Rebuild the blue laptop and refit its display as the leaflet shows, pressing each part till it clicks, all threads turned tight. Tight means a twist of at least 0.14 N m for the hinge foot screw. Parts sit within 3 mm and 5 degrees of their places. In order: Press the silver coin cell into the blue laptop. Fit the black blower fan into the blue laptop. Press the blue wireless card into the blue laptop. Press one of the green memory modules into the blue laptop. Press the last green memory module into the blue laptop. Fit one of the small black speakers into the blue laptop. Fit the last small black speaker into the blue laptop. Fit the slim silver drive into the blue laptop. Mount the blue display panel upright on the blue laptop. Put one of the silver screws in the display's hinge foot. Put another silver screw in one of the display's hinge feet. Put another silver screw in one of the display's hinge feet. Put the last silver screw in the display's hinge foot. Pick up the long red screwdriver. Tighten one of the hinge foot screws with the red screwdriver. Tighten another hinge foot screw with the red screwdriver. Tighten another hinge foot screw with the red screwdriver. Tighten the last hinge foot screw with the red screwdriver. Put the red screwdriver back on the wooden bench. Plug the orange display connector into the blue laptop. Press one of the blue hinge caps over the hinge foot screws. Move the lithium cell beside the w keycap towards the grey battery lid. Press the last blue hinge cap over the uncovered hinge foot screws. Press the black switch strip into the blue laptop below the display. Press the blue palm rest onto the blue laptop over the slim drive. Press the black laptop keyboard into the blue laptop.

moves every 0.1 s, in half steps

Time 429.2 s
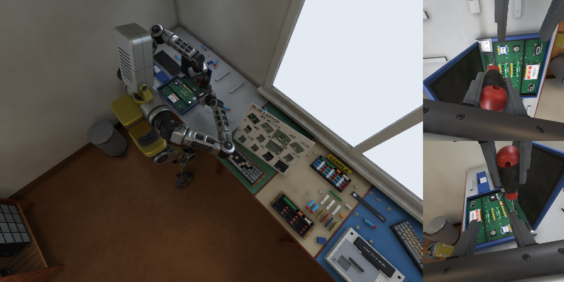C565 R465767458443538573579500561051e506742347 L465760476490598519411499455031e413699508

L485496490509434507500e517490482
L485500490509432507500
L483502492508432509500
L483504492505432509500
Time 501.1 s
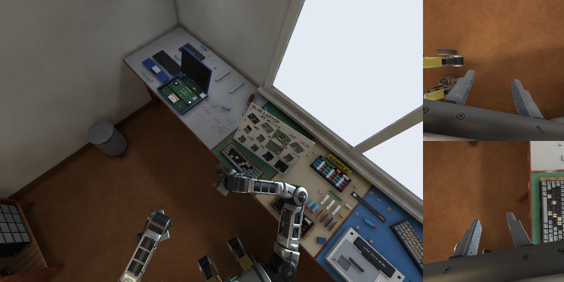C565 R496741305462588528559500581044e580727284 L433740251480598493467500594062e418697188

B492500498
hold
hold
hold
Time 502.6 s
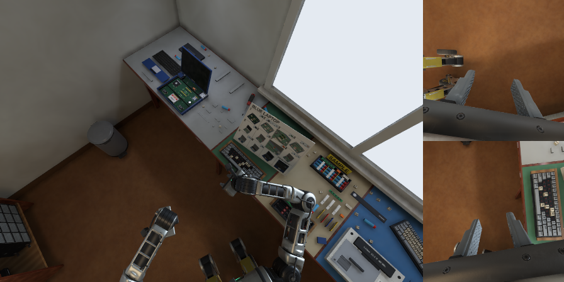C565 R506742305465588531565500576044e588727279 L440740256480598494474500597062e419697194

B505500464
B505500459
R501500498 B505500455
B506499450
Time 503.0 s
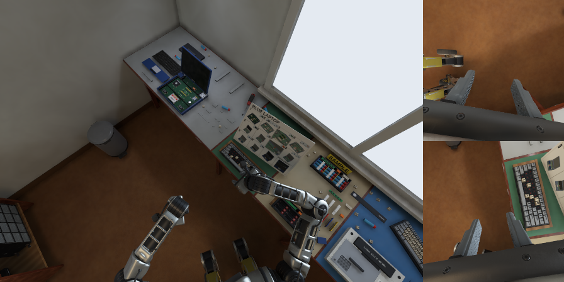C565 R520742308468588534573500569044e599727272 L449740266479598497485500599062e421697208

B507499446
R502500501 B508500441
B508500437
L500500500 B508500433
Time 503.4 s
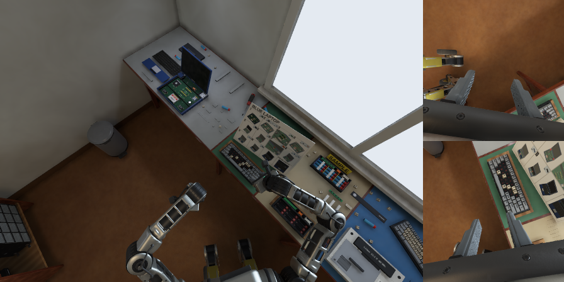C565 R542741309475588539584500555044e614727261 L464740281479598500502500600062e428697228

B508499430
L502500501 B509499427
B509499425
B510499422
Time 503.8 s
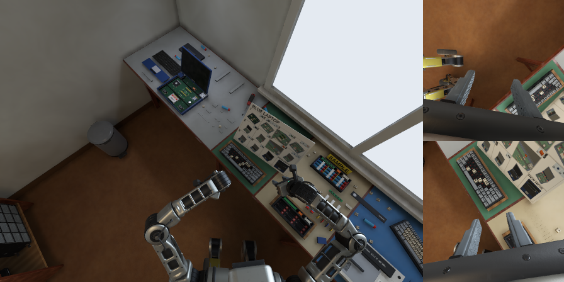C565 R569742305483588544593500536044e629727242 L487740294479598505524500597062e440697251

B510499419
B510500417
B510500416
R501500498 B511499415
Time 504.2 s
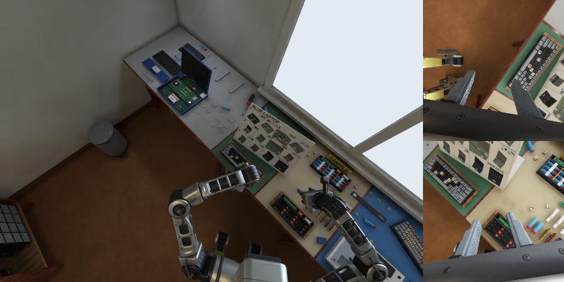C565 R601741291496588547600500508044e640727218 L520740304481598510550500587062e460697272

B511499413
B511499412
B510499413
B511499413
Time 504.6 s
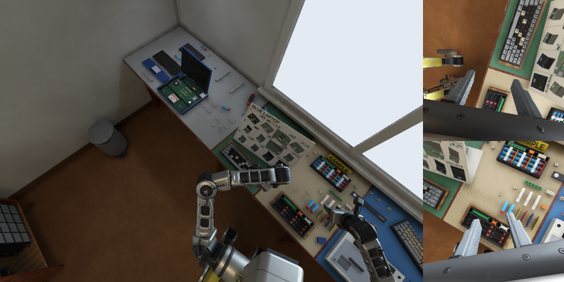C565 R624742274507588546599500486044e646727190 L548740304484598514568500573062e485697289

B511499413
B511499414
B510499415
B510499417
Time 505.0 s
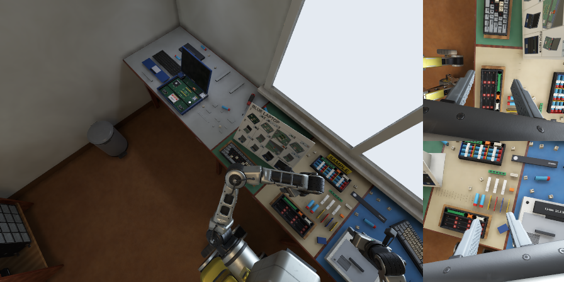C565 R645742248518588543592500461044e644727162 L579740298488598518585500553062e515697299

B510499418
B510500421
B509500423
R499500502 B509499426
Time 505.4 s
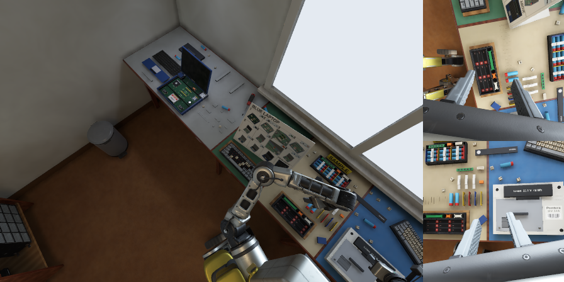C565 R658742218529588537578500438044e636727137 L607740283494598520596500529062e543697301

B509499429
B508500432
B508500435
B507499439
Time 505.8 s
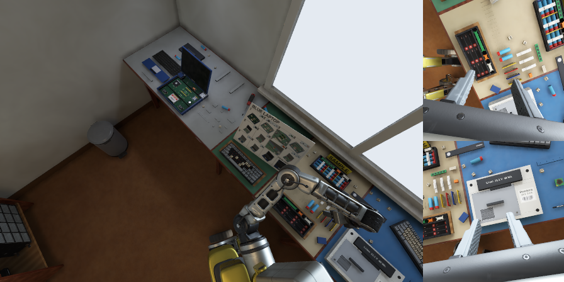C565 R663742193536588530564500423044e624727118 L626740267498598521600500509062e567697298

L500500500 B507499444
B506500448
B506500453
R500500503 B506500457
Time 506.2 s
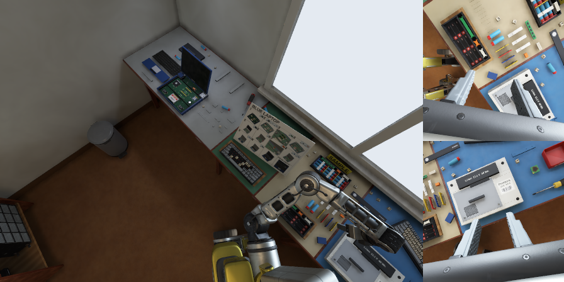C565 R663742174540588524552500415044e613727105 L637740252501598521600500494062e584697292

B505500462
B504500467
L499500502 B503500473
B503500478
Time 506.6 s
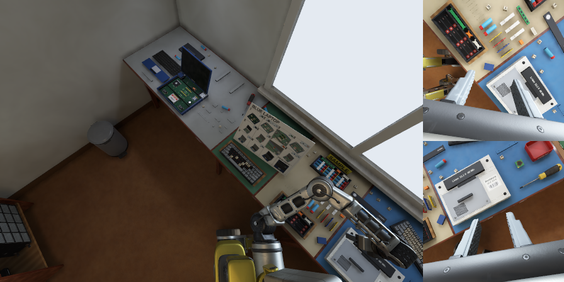C565 R662742163542588521544500410044e605727098 L643740243503598521599500486062e595697286

B502500483
R500500503 L499500502 B501500488
B501500494
hold
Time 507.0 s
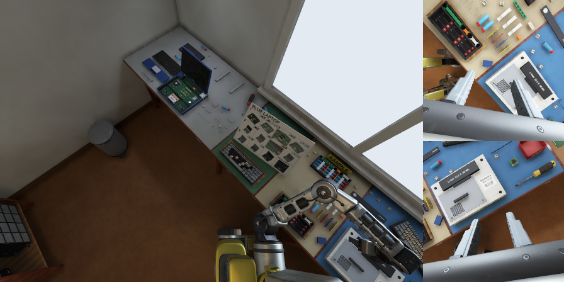C565 R661742159543588519541500409044e602727095 L645740239504598521598500482062e599697284

hold
hold
hold
R497504488499506502500 L498530499
R494510475499516502500 L496564499
